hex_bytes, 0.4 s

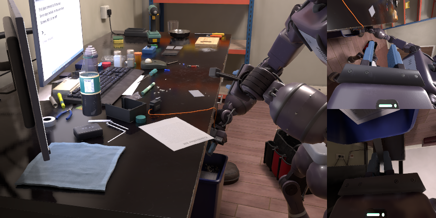R 198 794 1504, -42 73 -54, 85 11 -52, 14. L 218 342 1090, -16 27 95, 46 -84 31, 35. Camera 1247, 0 37 93, 100 0 0

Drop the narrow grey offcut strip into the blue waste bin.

8FD66F8948947D1966E068008008008008008009F7
